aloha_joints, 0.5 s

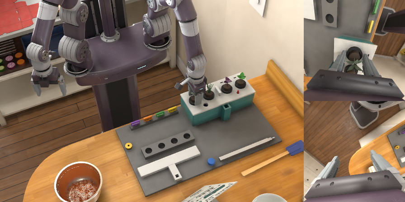R joints 50 -19 16 139 0 44 -25, 182 -334 261, 0 0 -100, 42 91 0, 94. L joints 8 13 29 116 -1 22 83, 358 234 130, -1 1 -100, -100 0 0, 51. Torso joints 830. Base. Camera 1378 -324 1519, -60 21 -77, 38 92 -5
[0.144, 0.230, 0.504, 2.027, -0.022, 0.385, 1.451, 0.54, 0.872, -0.330, 0.274, 2.423, -0.001, 0.770, -0.439, 1.00, 0.830, 0.000, 0.000, 0.000]

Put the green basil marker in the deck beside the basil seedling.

[0.141, 0.164, 0.459, 2.047, -0.019, 0.475, 1.449, 0.54, 0.874, -0.330, 0.274, 2.424, -0.001, 0.770, -0.441, 1.00, 0.830, 0.000, 0.000, 0.000]
